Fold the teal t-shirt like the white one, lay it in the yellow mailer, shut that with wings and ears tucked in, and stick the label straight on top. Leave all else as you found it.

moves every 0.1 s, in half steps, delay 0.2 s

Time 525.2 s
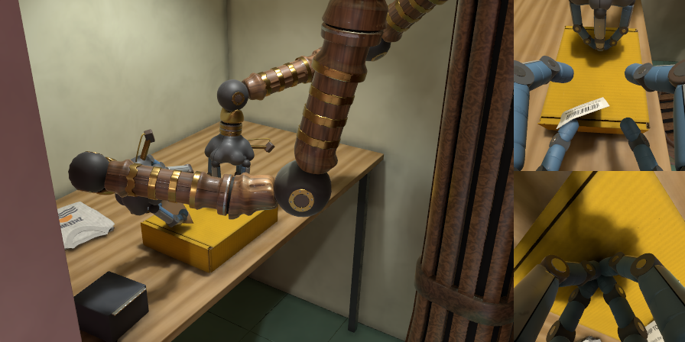C526 R479684596492599489443486419000t500492676i512499676m500505677r488500675e579587639 L450657550544554571580440496089t500554679i554500679m500445679r446500679e523622488

R504482501 L506488508504504499500t500488500i488500500m500511500r511500500e485496488
R503476503t500519487i469501478m500469475r527500481 L506486508505506497500t500488500i488500500m500512500r512500500e481496485
R505476504t500511492i478501486m500480484r519500488 L508488508505508497500t500488500i487500500m500512500r512500500e480496488
R507478504t500498499i495501497m500500496r504500498 L510492509505508497500t500490500i489500500m500512500r512500500e484496491
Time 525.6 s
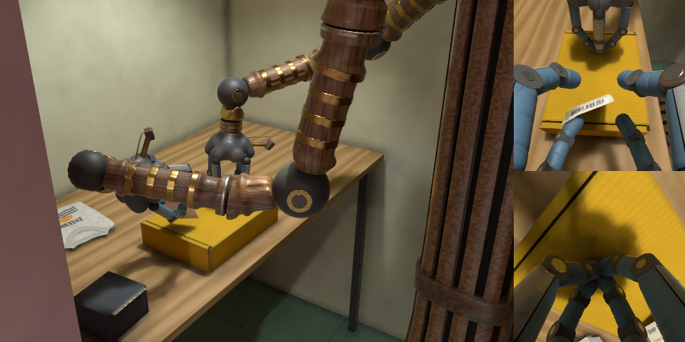C526 R479681596492599489443486419000t500491676i512499676m500505677r488500675e580586640 L451655552547552571579440492062t500540679i540500679m500458679r458500679e521622486

R507482504t500490503i506501502m500514502r494500503 L513496514505508497500t500495500i494500500m500505500r505500500
R511486507t500490503i507501502r493499503 L512498518505508497500t500497500i497500500m500505500r505500500
R516488509m500511503r494500503 L514500525507508498500t500497499i495500498m500504498r504500498
R520488512 L515502527507510498500t500493497i489500495m500510496r510500496
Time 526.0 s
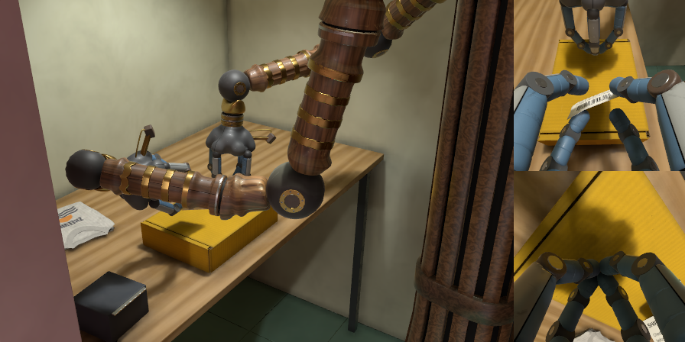C526 R481677597492599489443486419011t500484678i516500678m500514677r484500677e582586642 L453654555552549570577438485043t500531679i531500679m500468679r468500679e519621485

R523490513502500499500 L518504532507512498500t500500501i500501500m500501500r501500500
R525490515 L518506534507510498500t500502501i503500501
R527490514 L519506536507510496500m500496503
R529490514 L519504536507512496500i503500501m500497502
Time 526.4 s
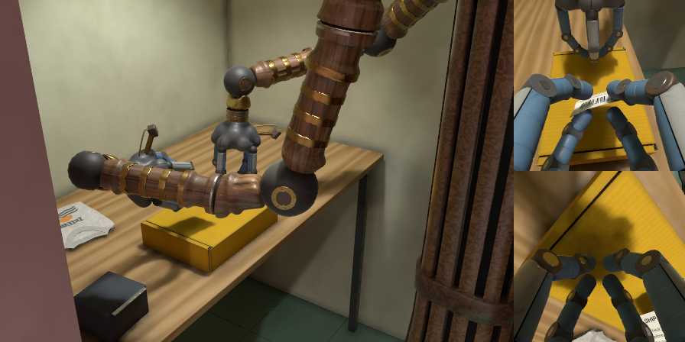C526 R484675599492599490443487419019t500481679i520500679m500519679r480500679e585586644 L456655560558545568575438477034t500527678i525500677m500473677r473500677e517621486

R529492514502498499500 L519506536507512498500
R529492516 L519506536507510498500
R525492513501500498500e515492514 L518506534505508497500
R523494513 L516504531505508497500
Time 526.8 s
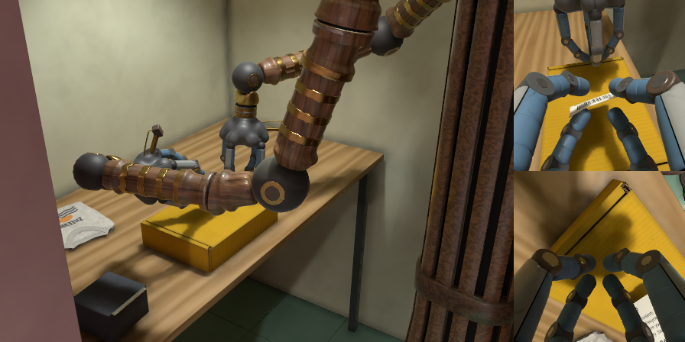C526 R490673602493599491444488418019t500481679i520500679m500519679r480500679e590586647 L460656568565539565570437467040t500530679i529500679m500470680r471500679e513619488

R522494510501500498500 L513504527505506497500
R521496508 L511502522504504499500
R515496506 L510500515502504501500m500500499
R510498503 L508500508502502501500
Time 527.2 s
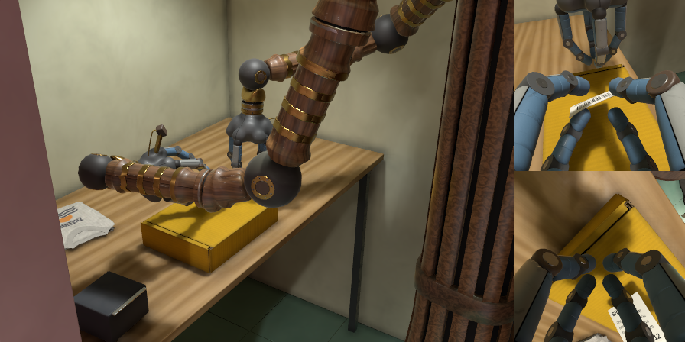C526 R494672605494599491443489418019t500481679i520500679m500519679r480500679e594585650 L462658575570535563567437461041t500530679i530500679m500469680r471500679e509618490

L505500504
L502500501500500500500
R502498501
L502498499
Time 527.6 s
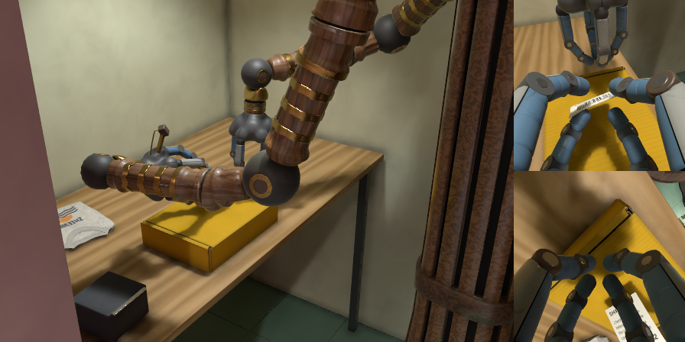C526 R496672606494599491443489418019t500481679i520500679m500519679r480500679e596585651 L463658577571534562566437459040t500530679i530500679m500470679r471500679e508618491

Lm500501500
hold
Rt500501500i499500500m500499500r502500500
R502498499502496501500t500502499i497500499m500497499r503500499 L506500502
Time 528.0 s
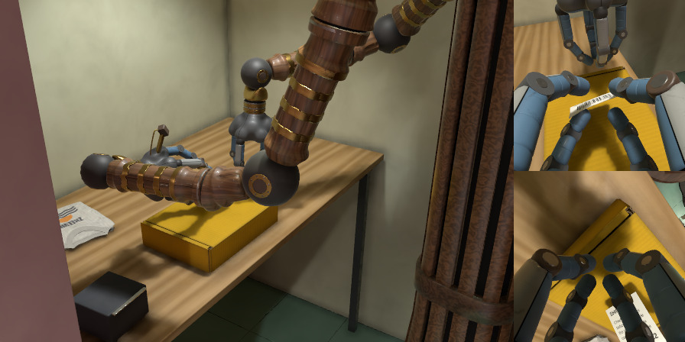C526 R496672606494599491443489418019t500481679i520500679m500519679r480500679e596585651 L463658576571534562566437459040t500530679i530500679m500470679r471500679e508618491

R501498498502494501500t500509495i487500493m500488493r513500493 L507504504
R499500498502490501500t500501500i499500500m500499500r501500500 L511508507
R497500497501484502500t500506497i491500495m500491495r510500495 L514512510
R495500496501480502500t500510494i484500490m500484490r516500490 L515514512
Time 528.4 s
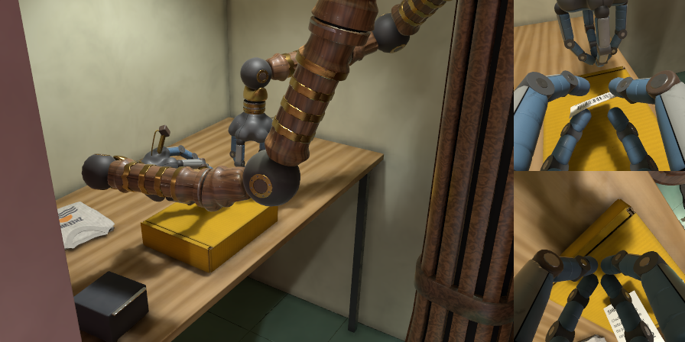C526 R496672606494599492446490417008t500486676i513500676m500513675r487500676e595585651 L464659577571534562566437459040t500530679i530500679m500470679r471500679e509618491

R495500496502478501500t500497502i504500503m500504503r496500503 L515516512498500501500
R493500494502476501500t500497502i503500502m500503502r497500502 L512516510
R491500493501478502500 L509514507
R491500493501480502500t500499502i503500502m500503502r496500502 L504512501
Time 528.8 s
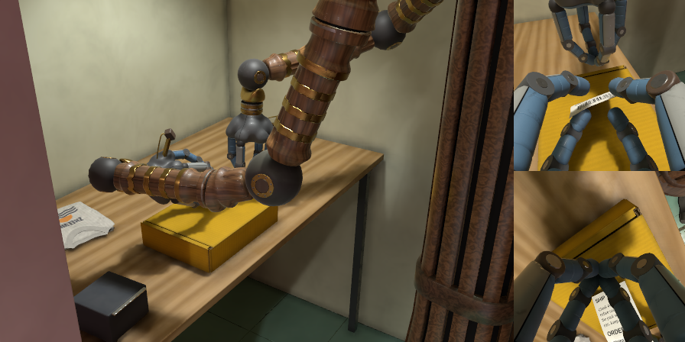C526 R494672605495600492460491409007t500486677i512500676m500513676r488500676e592583651 L467663580571535561566437460040t500530679i530500679m500470679r471500679e510618492

R491500493501480502500 L501512496498500501500
R488500490501478502500t500499501 L496512491
R486500490501478502500 L495512486
R484500489501480502500 L494510486498500501500
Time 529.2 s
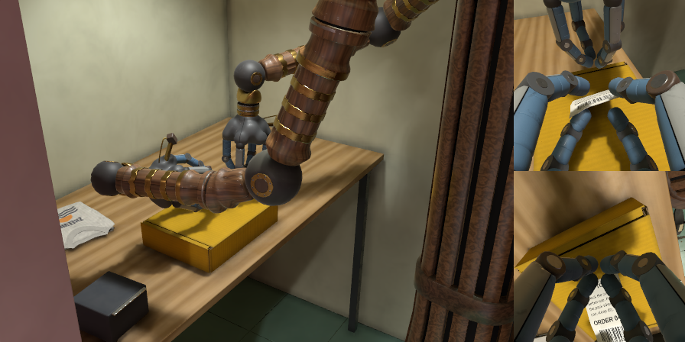C526 R491673603494600492477491403013t500484679i516500679m500516679r484500679e588580651 L467666579571536561567437460040t500530679i530500679m500470679r471500679e509618492

R485500488502480501500 L495510488
R485500488502480501500e469486493 L496510491
R485502488501482502500e472486494 L498512491
R485502488499482502500 L498510493498500501500
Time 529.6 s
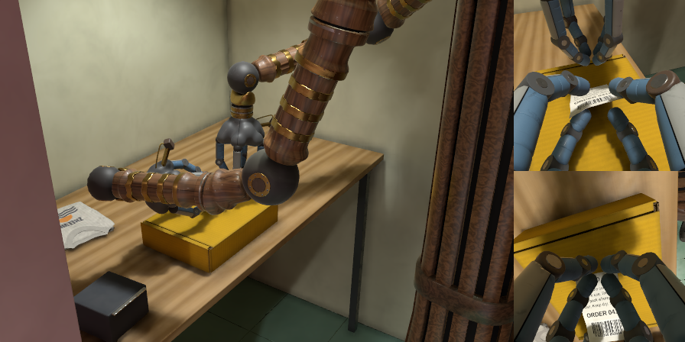C526 R487673601495600493491492401014t500483679i516500679m500517679r483500679e584578650 L465669577570537561567437461040t500530679i530500679m500470679r471500679e508618492

R485502486499482502500 L500510494
R485502488501484502500 L499510496m500499500
R487504488501486502500 L499510496
R487504486501488502500 L499508496499500502500
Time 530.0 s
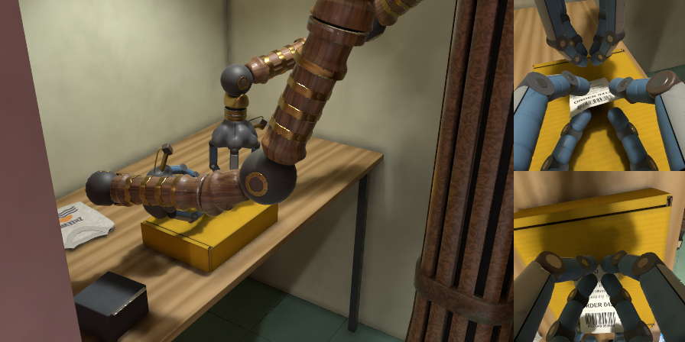C526 R483674598495600493506493400014t500483679i516500679m500517679r483500679e577576648 L464672575570538560567436462040t500530679i530500679m500470679r471500679e507617492

R486506484502490501500 L501508496m500500501
R485506486500490500500 L501508498498500501500
R487508486499492502500 L501506498
R491506489499494502500 L502504499
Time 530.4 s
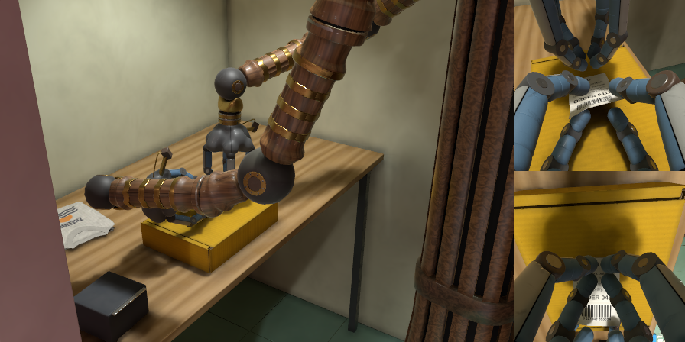C526 R480676595495600493514494401014t500483679i516500679m500517679r483500679e573575646 L464674575570538560567437462041t500530679i530500679m500470679r471500679e506617492

R494504490 L504504499
R499500496502498501500 Lm500501499
R502500499
hold
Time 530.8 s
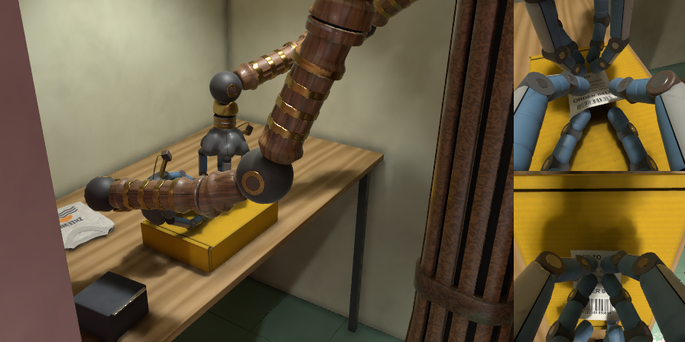C526 R477677593495600493518494402014t500483679i516500679m500517679r483500679e570575643 L463675574570539560567436462040t500530679i530500679m500470680r471500679e506617492

L502498499
hold
R501500498 Lm500499500
R499502496
R498504493
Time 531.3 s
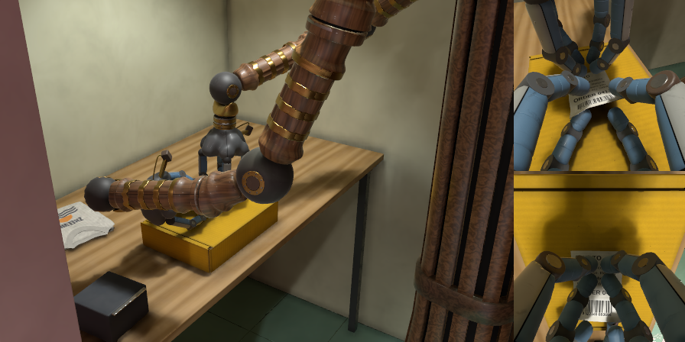C526 R477677593495600493518494402014t500483679i516500679m500517679r483500679e570576643 L463675574570539560567436462039t500530679i530500679m500471679r471500679e506617492

R498504493
R498506493
R497508495
R499508496
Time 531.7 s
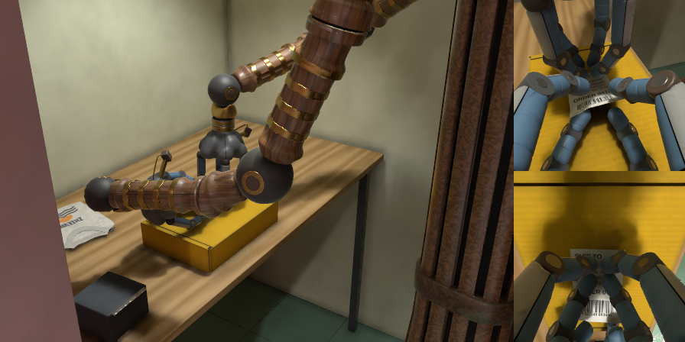C526 R476678592495600493518494402014t500483679i516500679m500517679r483500679e569576641 L463675574570539560567436462040t500530679i530500679m500470679r471500679e506617492

R501508498
R502508499
R504508499
R504508499
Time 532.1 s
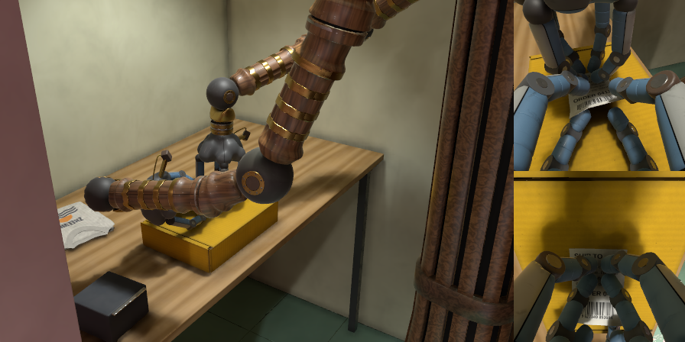C526 R475681591495600493518494402014t500483679i516500679m500517679r483500679e568577639 L463675574570539560567436462040t500530679i530500679m500470679r471500679e506617492

R502508501
R502508501
R502508501
R502498501
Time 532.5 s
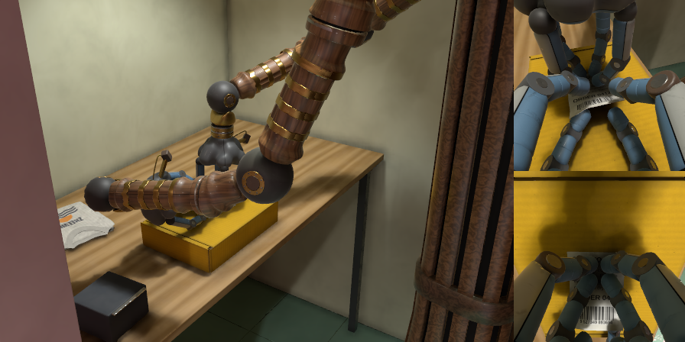C526 R475683591495600493518494402013t500484678i516500679m500517679r483500679e568578639 L463675574570539560567436462040t500530679i530500679m500470679r471500679e506617492

Rt500498501
Lm500501500
hold
hold
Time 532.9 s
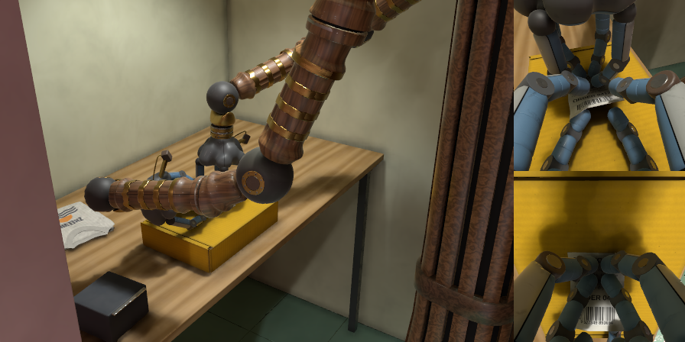C526 R475683591495600493518494402013t500484678i516500679m500517679r483500679e567578639 L463675574570539560567436462040t500530679i530500679m500470679r471500679e505617492

hold
hold
R504502501t500498501
R504506501
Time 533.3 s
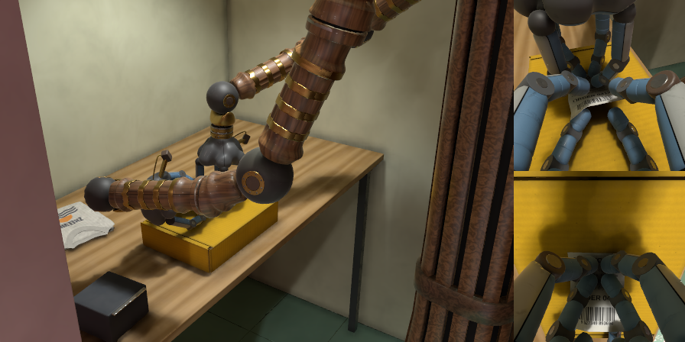C526 R475683591495600493518494402013t500484678i516500679m500517679r483500679e568578639 L463675574570539560567436462040t500530679i530500679m500470679r471500679e506617492

R504508499
R504508499
R504510499t500497502
Ri502500501
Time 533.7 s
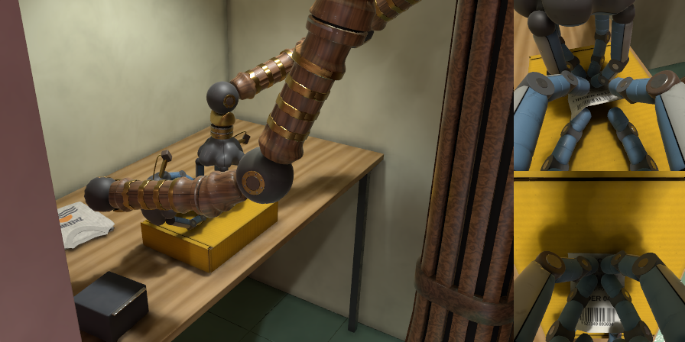C526 R475683591495600494518495402013t500484678i516500678m500517679r483500679e568578638 L463675574570539560567436462040t500530679i530500679m500470679r471500679e505617492

hold
Rt500496503
Rt500495503i503499502
hold
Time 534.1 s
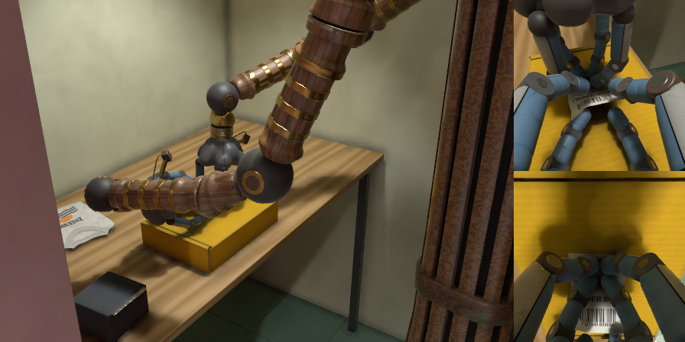C526 R475683591495600494518495402012t500485678i516501678m500517679r483500679e567578638 L463675574570539560567437462040t500530679i530500679m500470679r471500679e505617492

Rt500494503i503498502
Rt500493503
Ri504498502
hold
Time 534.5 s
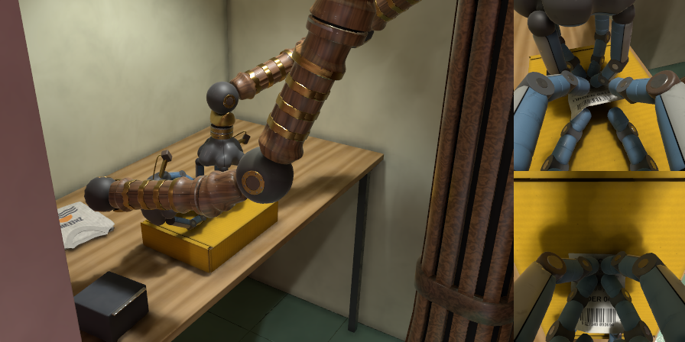C526 R475683591495600494518495402012t500485678i515501678m500517679r483500679e567578638 L463675574570539560567437462040t500530679i530500679m500470679r471500679e505617492

Rt500493503
hold
Rt500493504i505498503
Rt500493504
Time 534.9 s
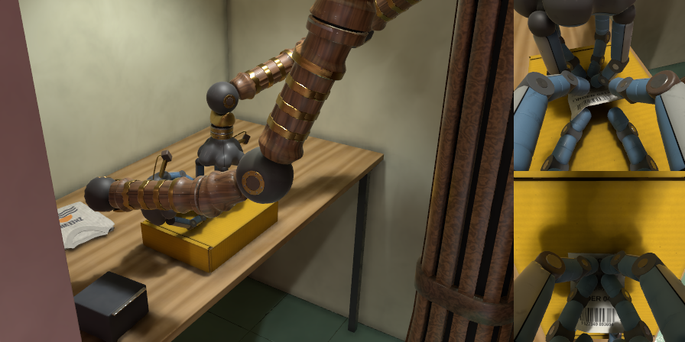C526 R475683591495600494518495402013t500484678i515500678m500517679r483500679e567578638 L463675574570539560567437462040t500530679i530500679m500470679r471500679e505617492

R502510499501500498500
R502510499503500497500i506499503
R502510499503500497500t500492504
R504510499502500499500
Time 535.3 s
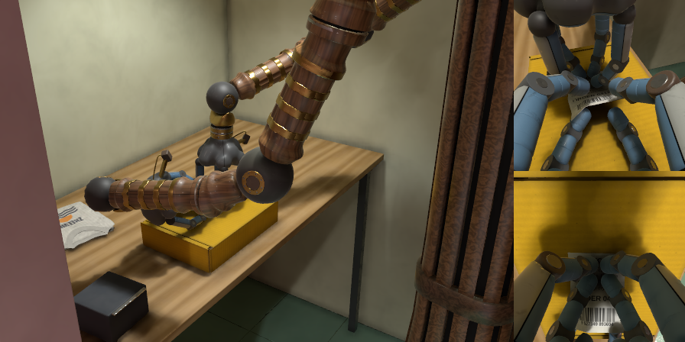C526 R475683591496600495518496402013t500484678i515500679m500517679r483500679e566577637 L463675574570539560567437462040t500530679i530500679m500470679r471500679e505617492

R504510499502500499500 Lm501500499
R504510499505500497500i507499503
hold
R504510501502498499500t500492504
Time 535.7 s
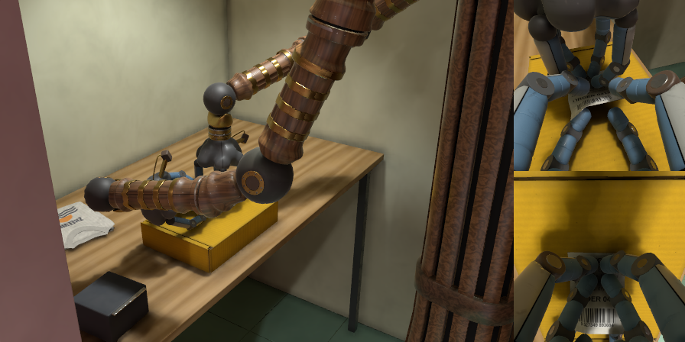C526 R475683591498600498517498402013t500484679i516499679m500517679r483500679e564577636 L463675574570539560567436462040t500530679i530500679m500470679r471500679e505617492

Ri507500503
R504512501 Lm500501500
Ri507500503
R504510501
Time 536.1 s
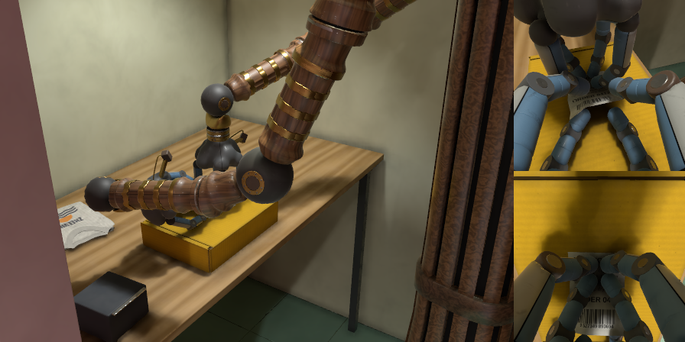C526 R475683590499600500518500402013t500484679i516499679m500517679r483500679e563576635 L463675574570539560567436462040t500530679i530500679m500470678r471500679e505617492

Rt500491504
Ri507500503
Rm499500500r500501500
Lm499500500
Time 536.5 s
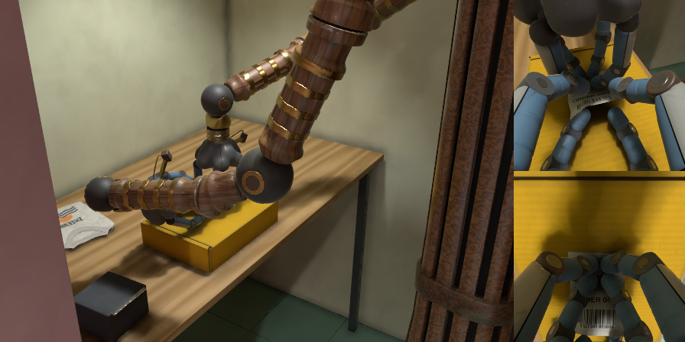C526 R475683591499600500518500402013t500484679i516500679m500517679r483500679e563576635 L463675574570539560567436462040t500530679i530500679m500470679r471500679e505617492

hold
Ri507500503
hold
Rm500501501 L501498498
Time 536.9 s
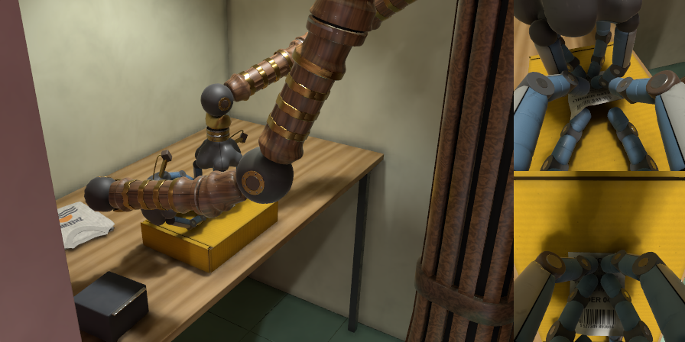C526 R475683591499600500518500402013t500484679i517500679m500517679r483500679e563576635 L463675574570539560567437462040t500530679i530500679m500470679r471500679e505617492

Rt500490504 L499498498
Ri507501503 L497498497m501501500
L497498497m501501500
L497498497
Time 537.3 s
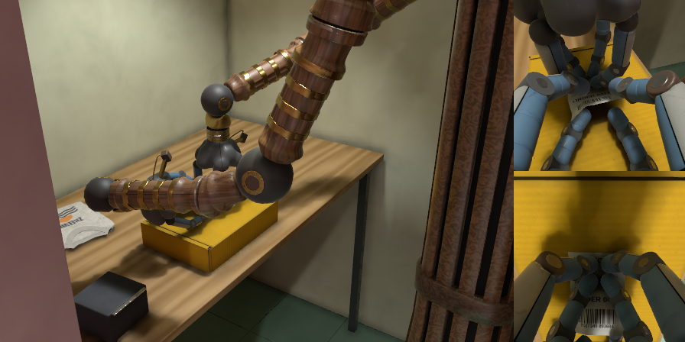C526 R475683591499600500518500402014t500483679i517500679m500516679r483500679e563576635 L463675574570539560567436462041t500530679i530500679m499469679r471500679e505616492

Rr500499500 L499498498
Rt500492504i506501503 L499498498
hold
L499500498
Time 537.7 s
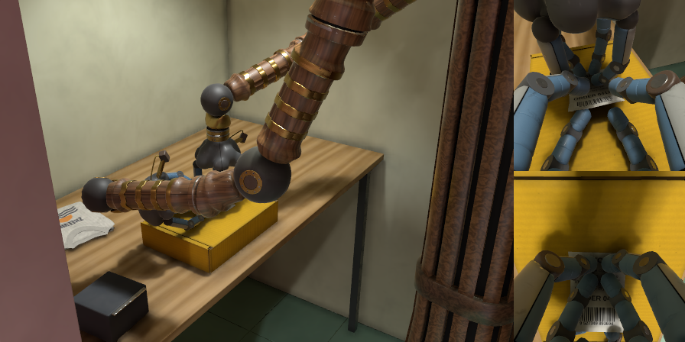C526 R475683591499600500518500402014t500482679i518500679m500516679r483500679e563576635 L462675573570539560567437462040t500530679i530500679m500470679r471500679e504616492

Ri505501503 L499500498
Rt500493503 L499498498
hold
hold
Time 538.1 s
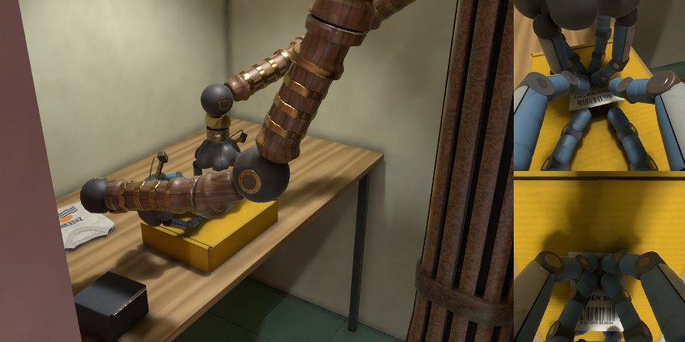C526 R475683591499600500518500402014t500483679i518500679m500517679r483500679e563576635 L461675573570539560567437462040t500530679i530500679m500470679r471500679e503616492

hold
Rt500494503i505501503
hold
Rt500495503i504501503m500501500
